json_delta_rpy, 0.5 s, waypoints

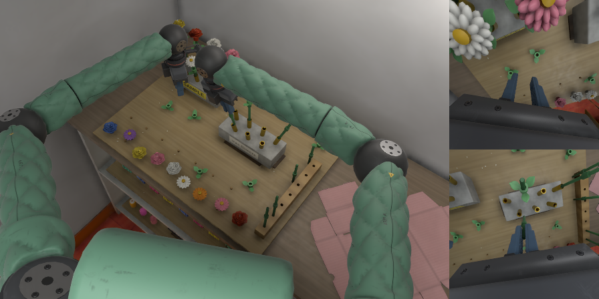R 812 186 1001, 11 -21 -97, -37 -91 16, 7. L 896 387 936, -3 -2 -100, -82 -57 4, 27. Base. Camera 6 -60 2017, 54 17 -83, 31 -95 0

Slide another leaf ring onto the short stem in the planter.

{"right": {"position": {"x": 8.4, "y": 10.5, "z": -4.1}, "rotation": {"roll": -0.2, "pitch": -0.7, "yaw": 0.5}, "grip": 0.00}, "left": {"position": {"x": 2.9, "y": 54.9, "z": -70.4}, "rotation": {"roll": 0.6, "pitch": -2.0, "yaw": -9.7}}, "base": {"forward": 0.0, "left": 0.1, "turn_left": 0.0}}
